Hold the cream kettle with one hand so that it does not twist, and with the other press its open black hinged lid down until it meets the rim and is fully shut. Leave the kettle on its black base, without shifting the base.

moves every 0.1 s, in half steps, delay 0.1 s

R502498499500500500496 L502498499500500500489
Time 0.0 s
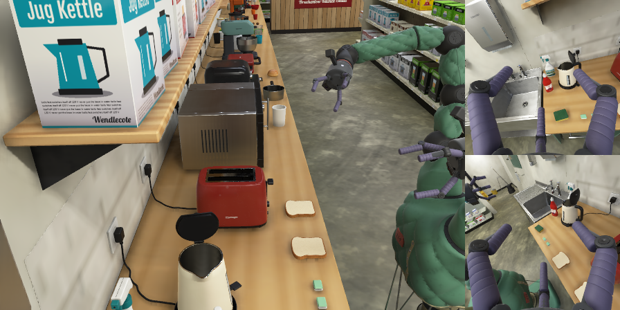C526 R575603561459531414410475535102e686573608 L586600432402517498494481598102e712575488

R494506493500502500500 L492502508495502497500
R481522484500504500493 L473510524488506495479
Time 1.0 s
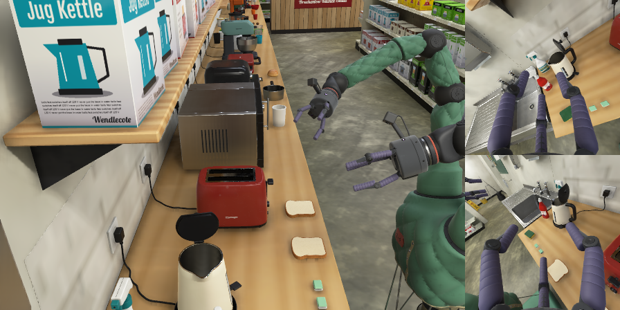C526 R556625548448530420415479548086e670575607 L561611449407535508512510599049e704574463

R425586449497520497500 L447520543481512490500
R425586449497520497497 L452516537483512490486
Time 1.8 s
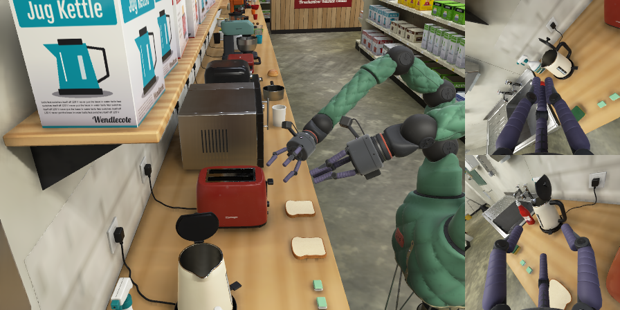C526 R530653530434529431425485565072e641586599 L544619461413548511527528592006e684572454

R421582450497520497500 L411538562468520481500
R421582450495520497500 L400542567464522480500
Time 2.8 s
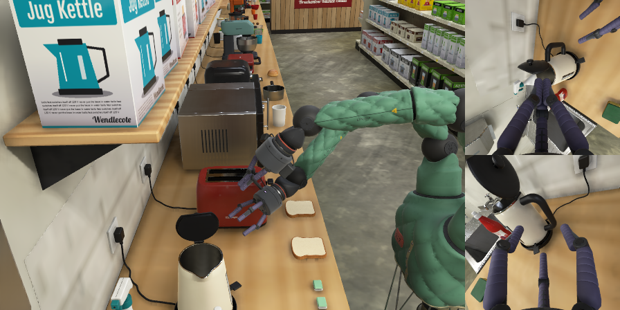C526 R496687508420531448443492582069e612618575 L499638486434575503564553556002e629582465

R435542463498514499500 L422534525474516488500
R449528470498512499500 L443524513479512491500
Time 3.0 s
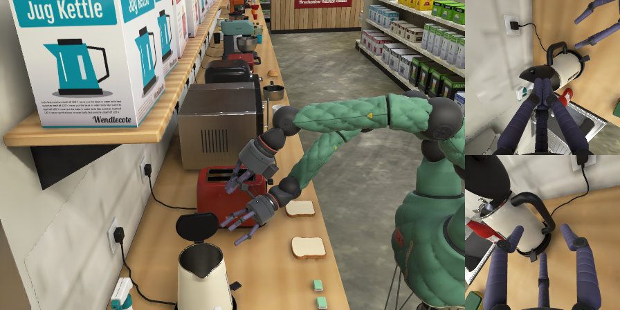C526 R489692505418531452447492585069e608626570 L491642488439579500570554547002e617588470

R464516480 L465514507
R477506490498506501500 L478508504491504498500
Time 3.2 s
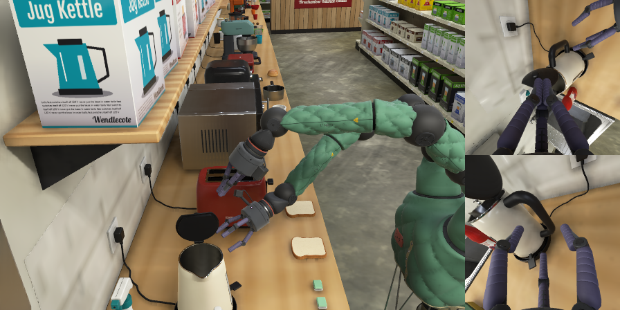C526 R485695502417531454449493586069e605631566 L486644489441580498573555542002e610594474

R488502495 L490504503496502499500
hold
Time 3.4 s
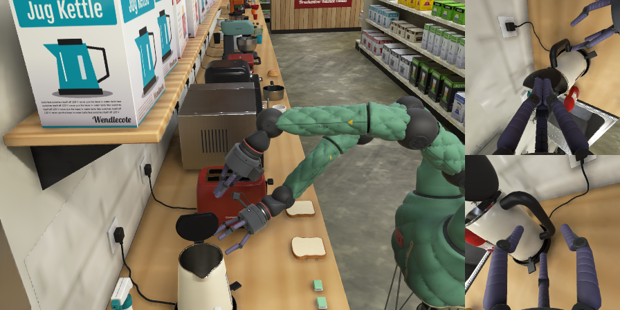C526 R483696501417531455451494587069e604634564 L484645489441581497573555540002e607596476

R500496500
L502496501
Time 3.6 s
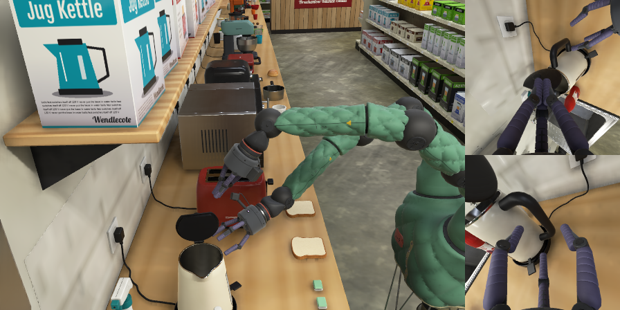C526 R483696501416531455451494587069e604635563 L484646489441581496574555539002e607597476

hold
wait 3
R503494503 L505494503
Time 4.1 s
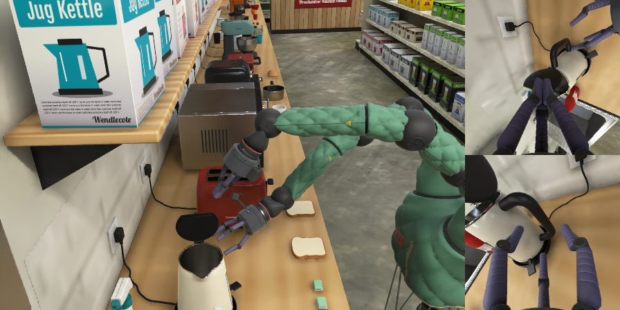C526 R483696501416531455451494587069e604635563 L484645489441581496574555539002e606597476

R505492503
L505494505
L505494503
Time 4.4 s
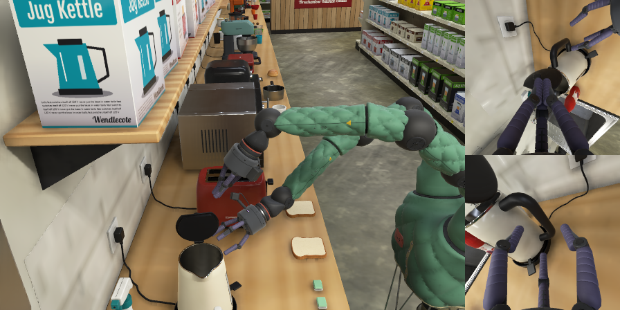C526 R483695501416531455451494587069e604635563 L484645489441581496574555539002e607597476

hold
hold
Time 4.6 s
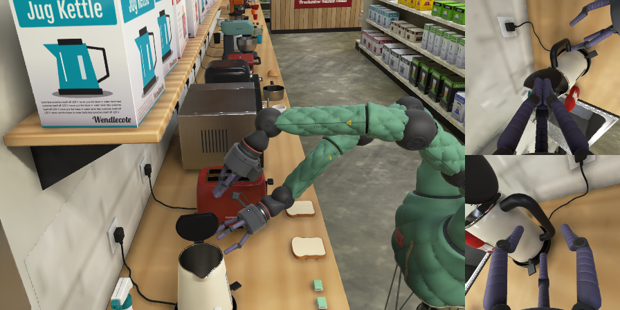C526 R483695501416531455451494587069e604635563 L484645490441581496574555539002e607597476

R485500491 L497506497
R466506482 L489516490
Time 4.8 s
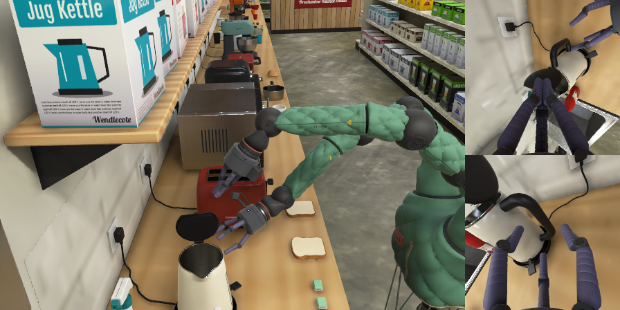C526 R483695501416531455451494587069e604635563 L484645489441581496574555539002e607597476

R444514469 L479530485
R433520464e455584454 L474538480
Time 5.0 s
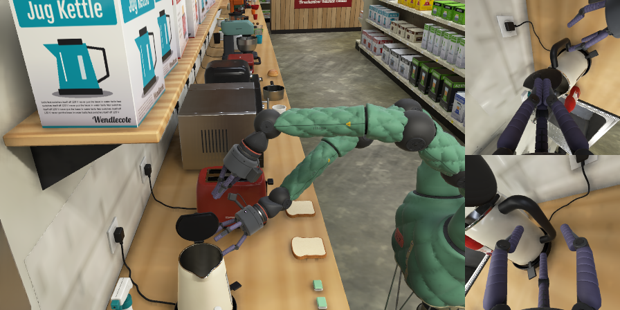C526 R480696499416531455451494587069e602637562 L483647489441581496574555539002e606598476

R433520464e457586453 L474540480
R440518468501500502483 L477536483
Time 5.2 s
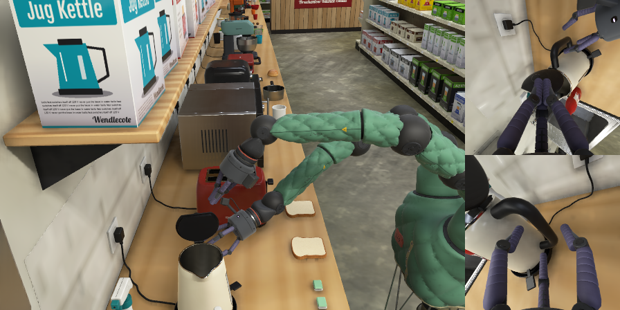C526 R472698495416531455451494587069e597646557 L480651486442581496574555539002e603602476

R457512476 L482528488
R471508483 L488520493
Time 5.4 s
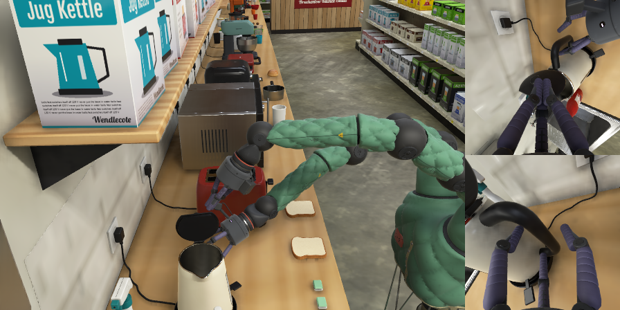C526 R467700492416531455451493587069e594650554 L478654485442581496574555539002e601604476

R485504491 L495512497
hold
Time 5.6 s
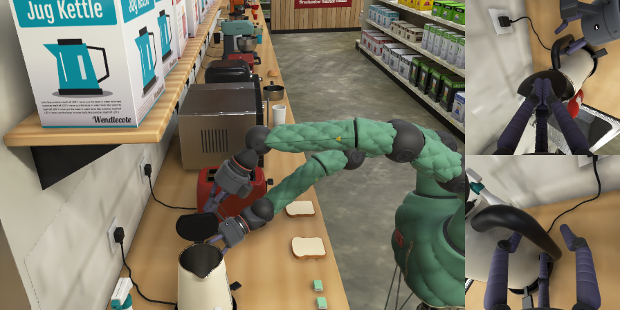C526 R466701491416531455451493587062e593652553 L477655484441581496574555539002e601605476

hold
R505494503500500500460
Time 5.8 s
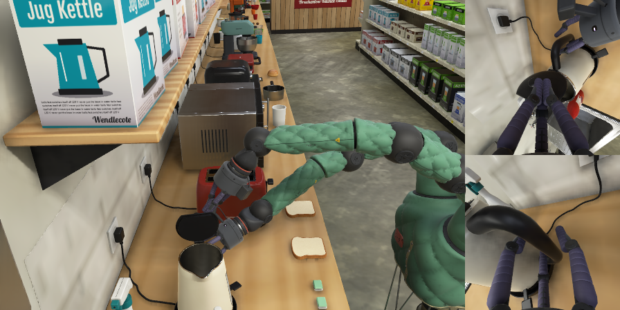C526 R465701491416531455451493587052e592653552 L477656484441581496574555539002e600605476

R505496503500500500460
R505496503500500500460
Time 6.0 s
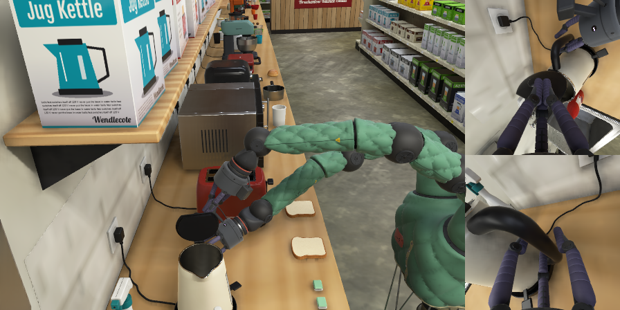C526 R465701491416531455451493587037e592653552 L477656484441581496574555539002e600605476

R505496503500502500490
R505496503500502500490
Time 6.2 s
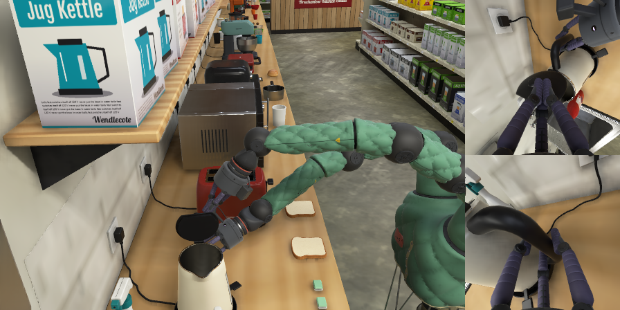C526 R465701491416531455451494587034e592653552 L477656484441581496574555539002e600605476

R505496503501500502490
R505496503501500502500
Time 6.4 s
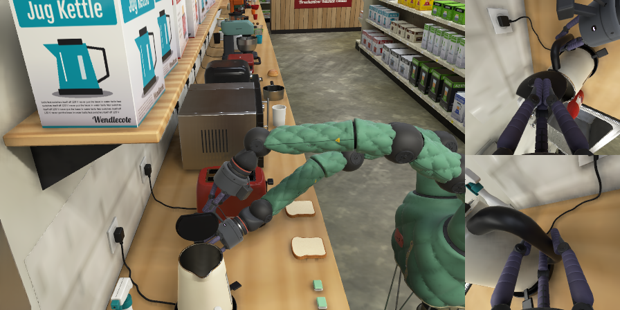C526 R465701491416531455451494587034e592653552 L477656484441581496574555539002e600605476

hold
L502496501
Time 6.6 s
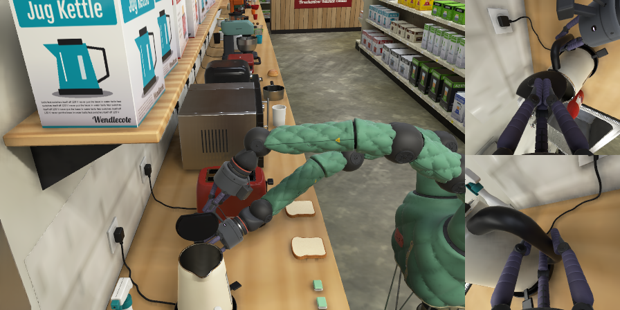C526 R465701491416531455451494587034e592653552 L477656484441581496574555539002e600605476

hold
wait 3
L507498486
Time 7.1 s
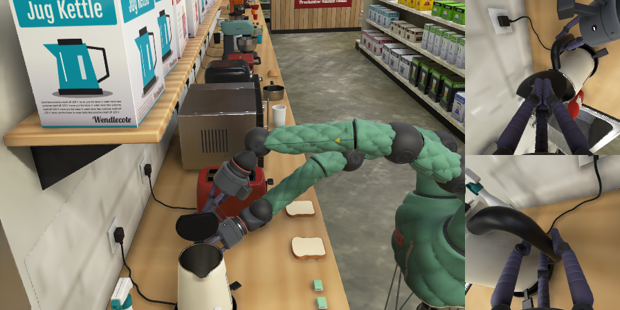C526 R465701491416531455451494587033e592653552 L476656484441581496574555539002e600606476

L510500466498502501500
L512502443
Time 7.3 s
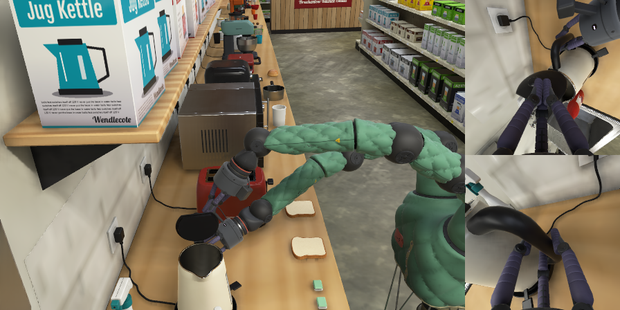C526 R465701491416531455451494587033e592653552 L477656482441581496574555539002e600605475

L514508428
L515518422500500500500
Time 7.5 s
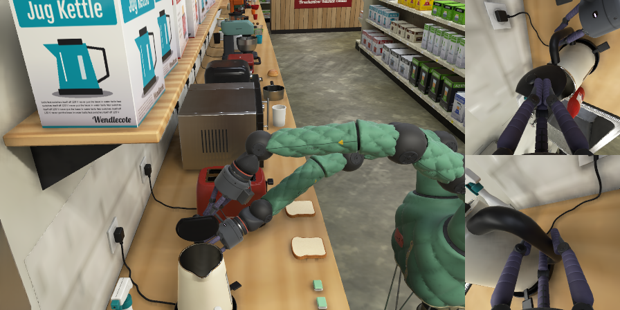C526 R465701491416531455451494587033e592653552 L477657478441581496574555538002e601605473

L515528422
L513544431
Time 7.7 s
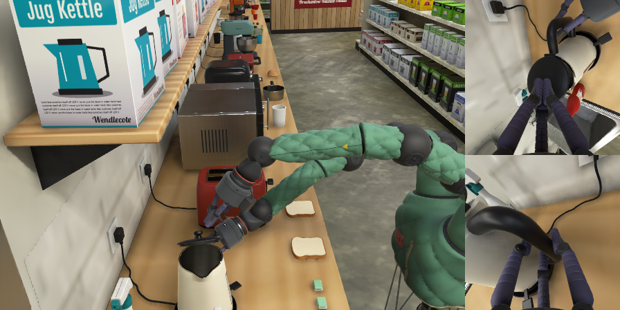C526 R465701491416531455451494587033e592653552 L479659470441581497574555538002e603604468

L511552437
L510556452
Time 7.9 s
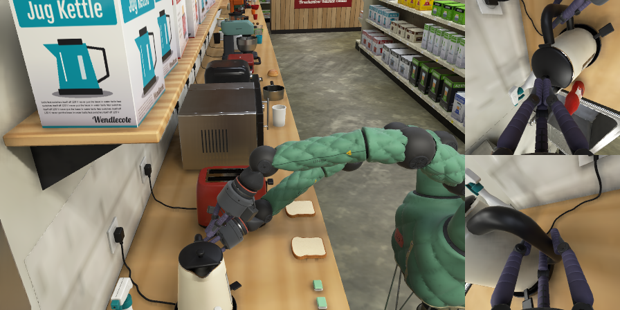C526 R465701491416531455451494587033e592653552 L479662466441581497574555538002e603604466

L508550467
L507540480
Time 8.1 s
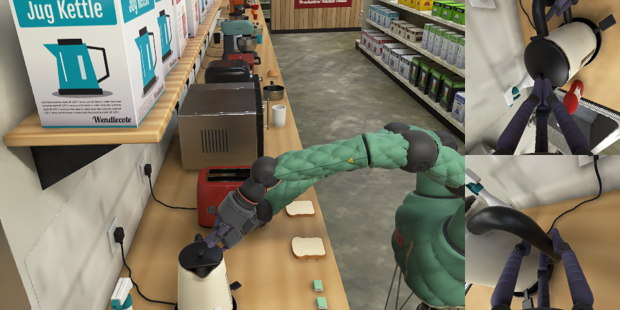C526 R465701491416531455451494587033e592653552 L480667462441581496574555539002e603605464

L505530488
L505520495
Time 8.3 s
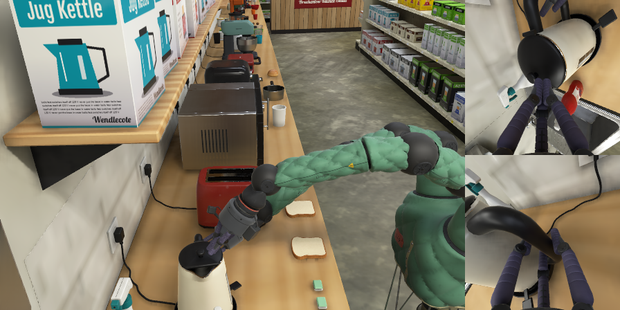C526 R465701491416531455451494587033e592653552 L480671460441581496574555538002e603606462

L504514499
L504508501
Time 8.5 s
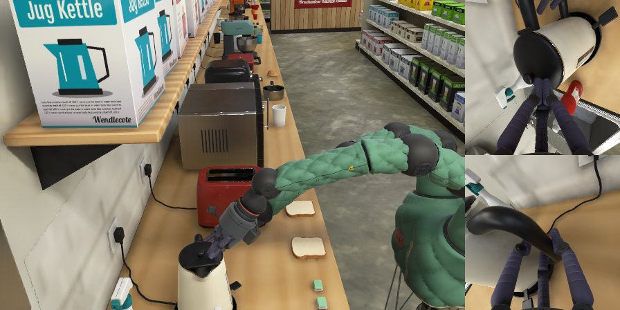C526 R465701491416531455451494587033e592653552 L480673459441581496574555538002e603607462

hold
hold
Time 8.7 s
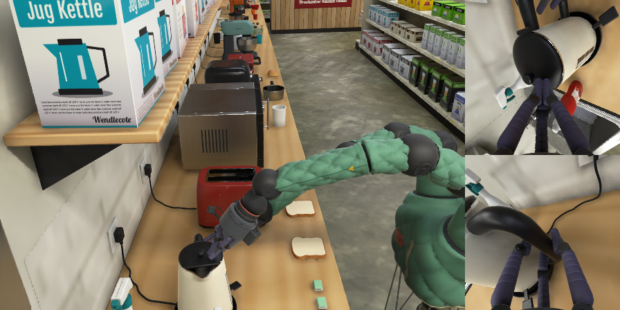C526 R465701491416531455451494587033e592653552 L480673459441581496574556539002e603607462

R505496503500500500500
hold
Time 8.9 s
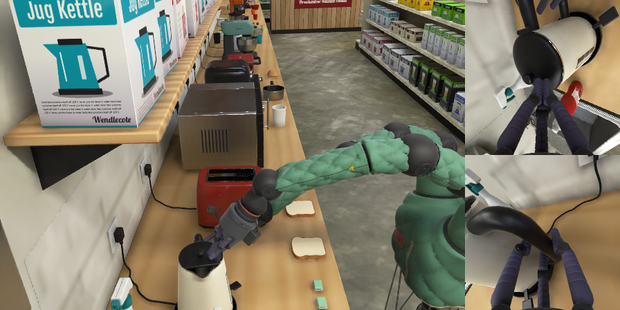C526 R465701491416531455451494587033e592653552 L480673459441580496573556539002e603607462

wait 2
R505496503500500500537 L509486502
L513464501499500498540
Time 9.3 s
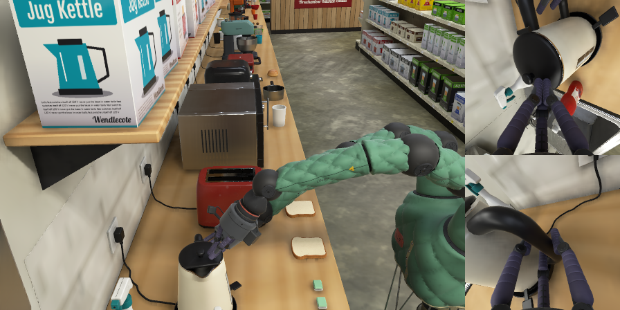C526 R465701491416531455451494587033e592653552 L480673459441580497573556539002e603607461

L523438500499500498540
L532418498500500500540
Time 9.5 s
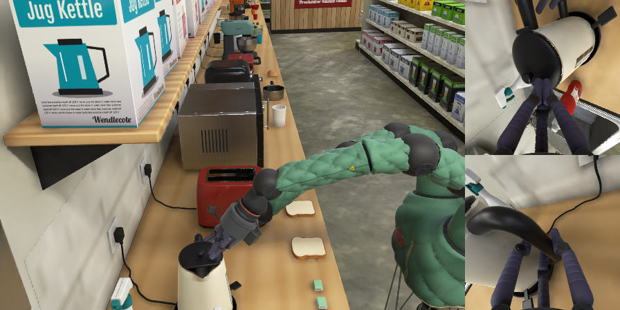C526 R465701491416531455451494587036e592653552 L481671459441581496574555539002e604605461

L544418495500500500540
L555420490500500500540
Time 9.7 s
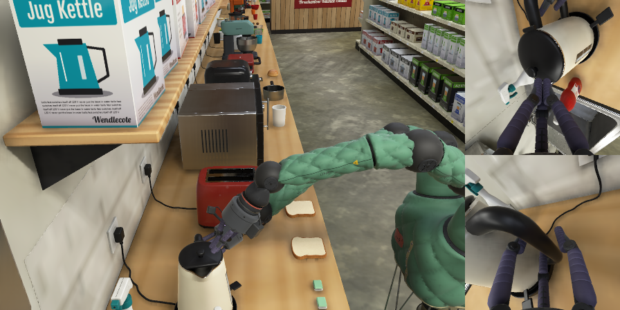C526 R465701491416531455451494587057e592653552 L483666459441581496574555539007e606603461

L562430486500500500540
R509494502 L570438484500500500540
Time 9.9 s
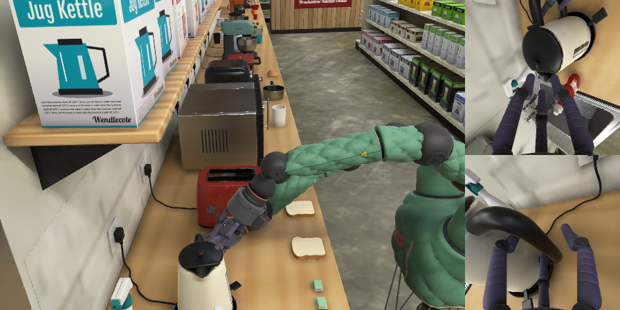C526 R465701491416531455451494587071e592653552 L488658458441581496574555539052e613596460

R525488510501500502500 L576448482500500500540
R545480521 L577454480500500500528
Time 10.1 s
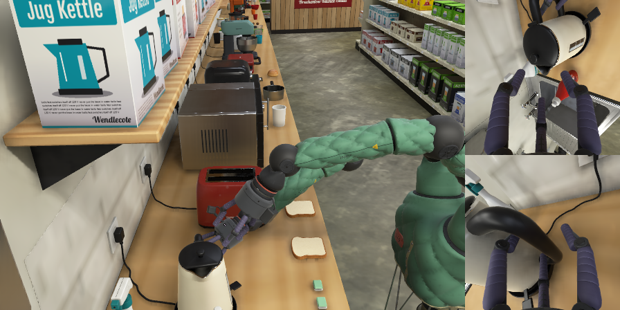C526 R465701491416531455451494587071e592653552 L492654456441581496574556539074e615594459

R564468533e542448535 L577462480
R579462541e550434543 L574468481
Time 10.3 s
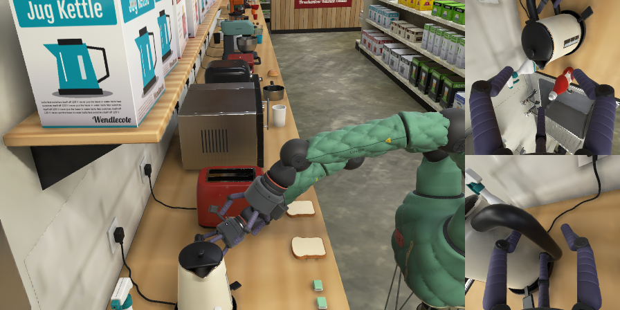C526 R467700492416531455451494587071e594651554 L498651455441581496574556539102e621589457

R586454546500500500532e554420548 L570476482499500498500
R595446548e559406553 L566480483
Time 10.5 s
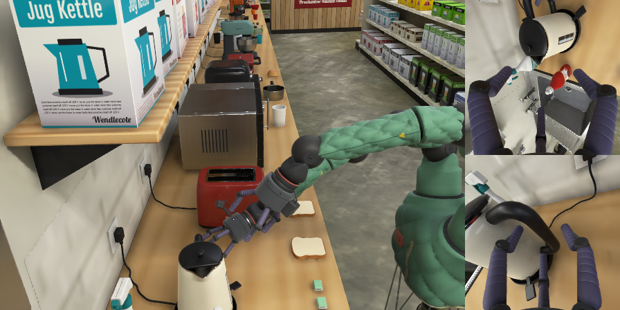C526 R473697495416530455451494587071e598646557 L504648453441580496573556539102e627586456

R598438549 L562482484
R593434546 L555486488
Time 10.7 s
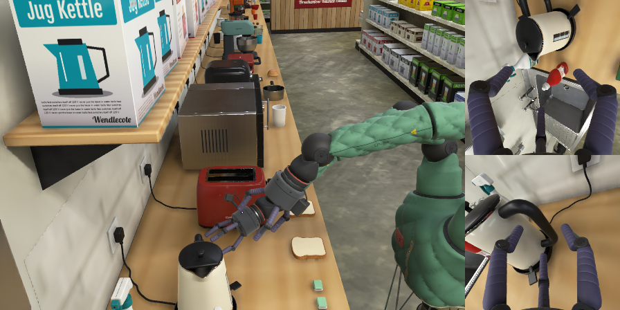C526 R480694499416530455451494587071e603638561 L509647451441581496574556539102e632583455

R581434541 L543488491
R562442531 L530492494
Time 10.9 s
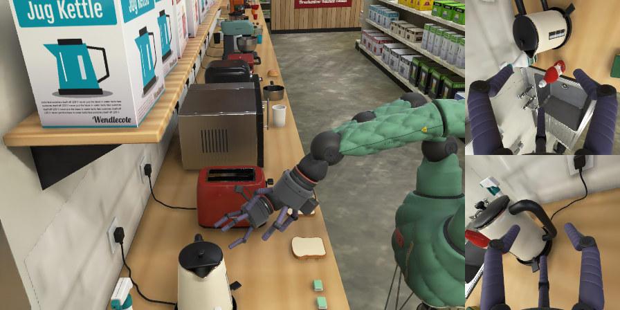C526 R488689503416530455451494587088e609630566 L513646450441581496574556538102e636581454

R543452522e541464522
R528466513 L508496500
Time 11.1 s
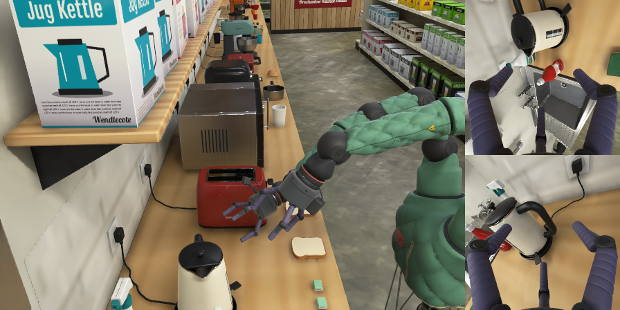C526 R493684506416530455451494587102e614624569 L516645449441581496574556538102e639580454

R517476510
R510484506 L504496501
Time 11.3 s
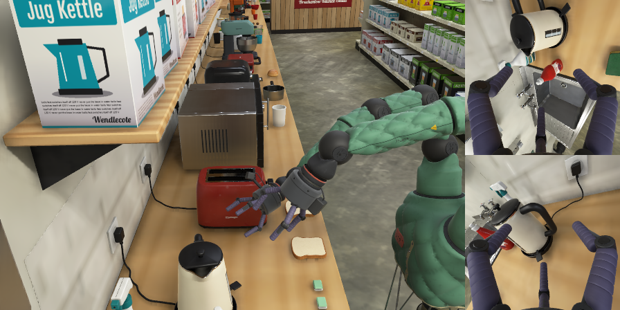C526 R496681507416530455451494587102e617622570 L517645449441581496574555538102e639580454

R507490504
hold
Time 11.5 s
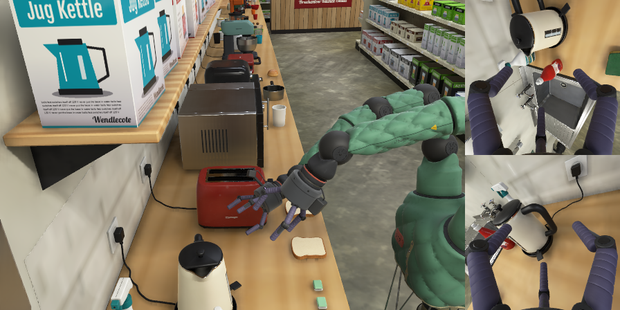C526 R496680508416531455451494587102e618621571 L517645449441581496574555538102e639580454

hold
hold
